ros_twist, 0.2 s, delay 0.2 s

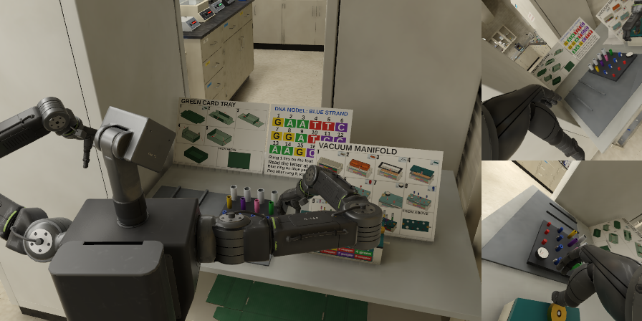R 465 -358 903, 0 0 -100, 58 82 0, 33, tips 6 16 104, 20 62 105, 6 62 105, -8 34 55, -18 33 50. L 399 207 1174, 0 0 -100, -91 42 0, 81, tips 13 10 103, 18 -89 104, 3 -90 105, -11 -90 102, -24 -88 86. Base. Camera -674 -291 1780, 86 6 -50, 5 -100 -4

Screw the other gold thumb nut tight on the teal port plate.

right_twist: {linear: {x: -0.005, y: -0.020, z: 0.000}, angular: {x: -0.01, y: 0.01, z: 0.01}}
right_gripper: {position: 0.037}
right_thumb: {thumb_x: 0.007, thumb_y: -0.014, thumb_z: 0.004}
right_index: {index_x: 0.000, index_y: 0.000, index_z: 0.000}
right_middle: {middle_x: 0.000, middle_y: 0.000, middle_z: 0.000}
right_ring: {ring_x: 0.000, ring_y: 0.000, ring_z: 0.000}
right_little: {little_x: 0.000, little_y: 0.000, little_z: 0.000}
left_twist: {linear: {x: -0.001, y: -0.004, z: 0.001}, angular: {x: 0.00, y: 0.00, z: 0.00}}
left_gripper: {position: 0.081}
left_thumb: {thumb_x: 0.000, thumb_y: 0.000, thumb_z: 0.000}
left_index: {index_x: 0.000, index_y: 0.000, index_z: 0.000}
left_middle: {middle_x: 0.000, middle_y: 0.000, middle_z: 0.000}
left_ring: {ring_x: 0.000, ring_y: 0.000, ring_z: 0.000}
left_little: {little_x: 0.000, little_y: 0.000, little_z: 0.000}
cmd_vel: {linear: {x: 0.001, y: 0.001}, angular: {z: 0.00}}
